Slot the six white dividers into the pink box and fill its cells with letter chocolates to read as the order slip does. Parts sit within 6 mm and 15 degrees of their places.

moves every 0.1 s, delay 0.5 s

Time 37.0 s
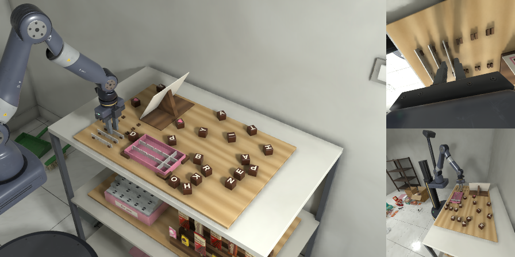C539 R424767572500600500559500581016e383639542

hold
hold
hold
hold
hold
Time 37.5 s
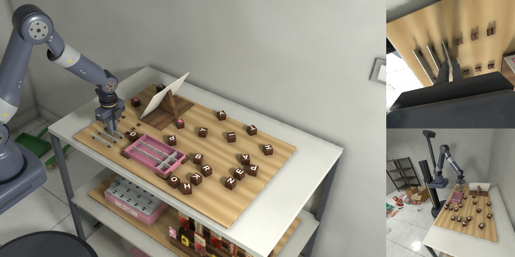C539 R424767572500600500559500581007e383640543

hold
R500501499
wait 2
R500495499
R500488498
R504479496500504500500
R509474492500509500500
R518478485500518500500
R527486478500526500500
R533494474500532500500
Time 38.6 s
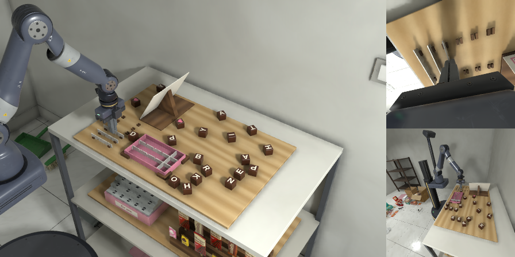C539 R424766572500600500559500581001e383640543

R534499472500534500500
R535502471500535500500
R535502472500535500500
R535502472500534500500
R535502472500534500500
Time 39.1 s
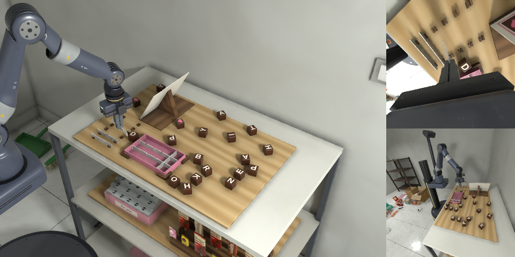C539 R433756564500600500581500559001e381636536

R535502472500534500500
R534502473500534500500
R529501477499529499500
R522501481499522499500
R514500487500515500500
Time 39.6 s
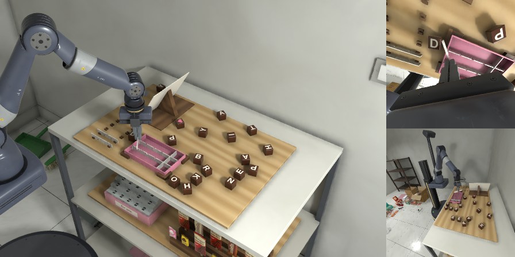C539 R453757549499600500600501497001e392641530

R509500492500510500500
hold
hold
hold
hold
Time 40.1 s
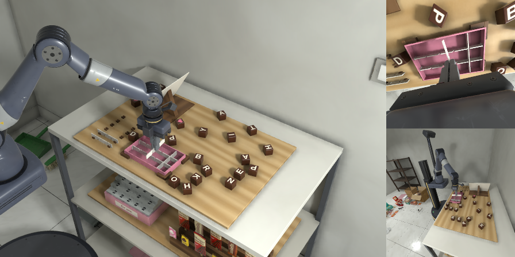C539 R468758537500600500584500446001e402648524

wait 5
R500502499
R500504499
R500506500
R500507500
R499506500
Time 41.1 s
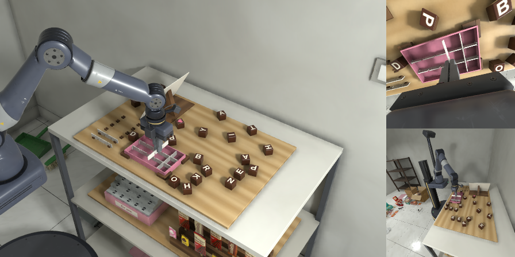C539 R470758536500600500581500441001e403649523

R499505499
R499505499
R499506500
R499507500
R500507500
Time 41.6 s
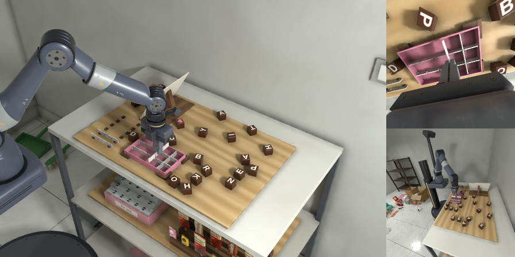C539 R470761536500600500581500441001e404650524

R500507500
R500506499
R499503499
hold
hold
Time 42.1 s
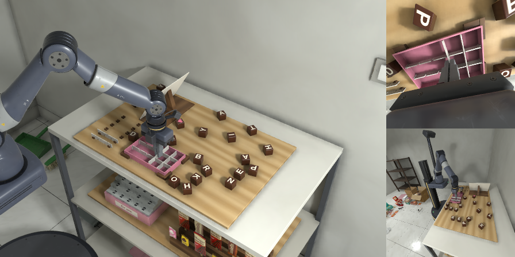C539 R470765536500600500581500441001e406652524

R499501499500500500511
hold
hold
R500500500
R500496500
R499490500
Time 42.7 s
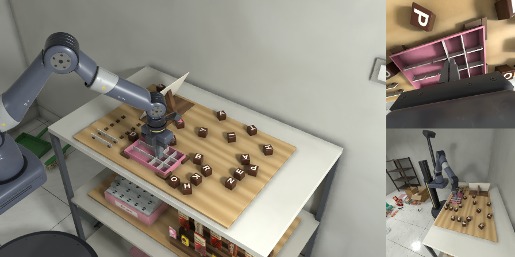C539 R470767536500600500581500441001e407653524

R497484501501499500500
R493480503501496500500
R486481507500488500518
R476487513499479500500
R468493518500472500500
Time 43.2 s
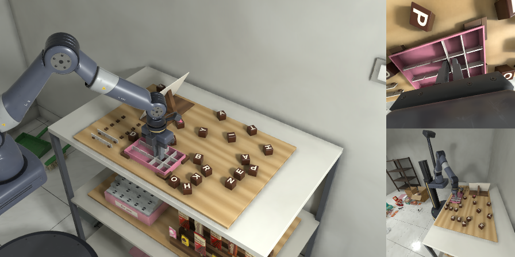C539 R470766536500600500581500441012e407653524

R461497522500467499500
R458500523500465500500
R459501523500465500500
R459501523500465500500
R459500523500464500500
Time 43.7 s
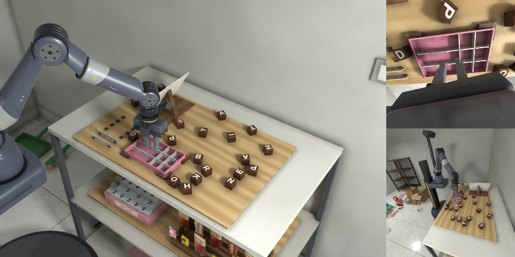C539 R463758540500600500592500461029e400646525

R460500522500465500500
R460501521500466500500
R463501520500469501500
R469500517500473501500
R477500512501480500500
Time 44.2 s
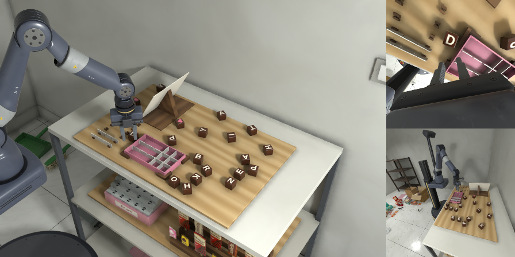C539 R441758552501600500596500527030e388638530

R485500508501487500500
R492500504500493501500
hold
R500500500500500500500
R500500499
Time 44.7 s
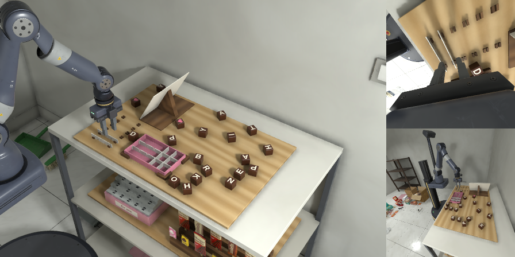C539 R421759563500600499566500575030e378634535

hold
hold
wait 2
R500504500
R500509501
R501514502
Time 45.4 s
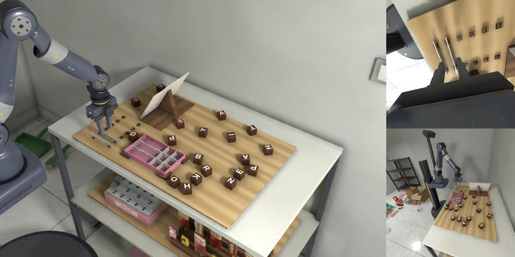C539 R418759565500600500559500581030e375633536

R501517502500500500486
R501515501
R500510500
R500504499
R500501499
hold
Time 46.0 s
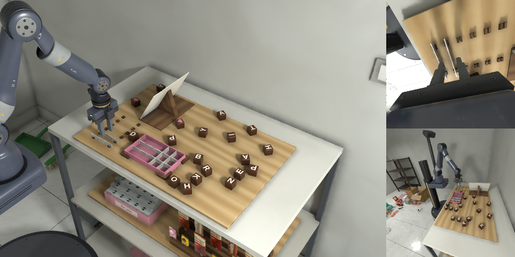C539 R419764565500600500559500581030e378635537

R500500500500500500484
hold
hold
R499500499
hold
hold
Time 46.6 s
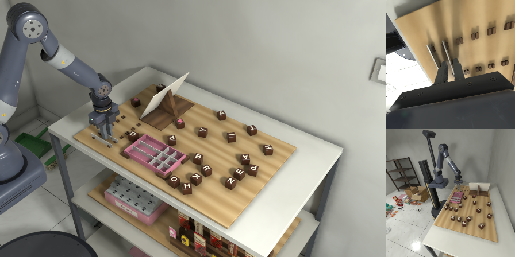C539 R419767565500600500559500581016e381637540

R500495499
R500488499500501500500
R503479497501504500500
R508474494501509500500
R518478490500518500500
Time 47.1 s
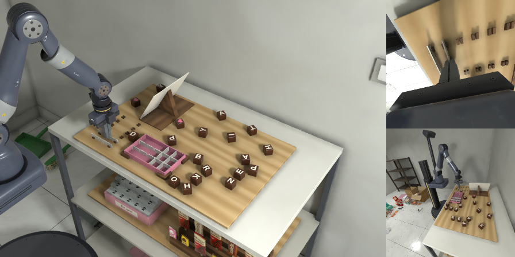C539 R419768565500600500559500581001e381638540

R526485486500527500500
R531494483500531500500
R532499481500533500500
R533502480499535500500
R533502481500534500500
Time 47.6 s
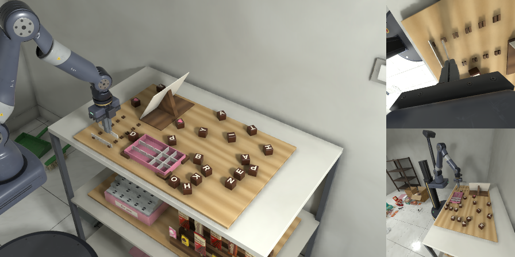C539 R422758564500600501567500574001e377634536

R533502481500534500500
R533502481500535500500
R531502482500534500500
R531501482500533500500
R527501484500529500500
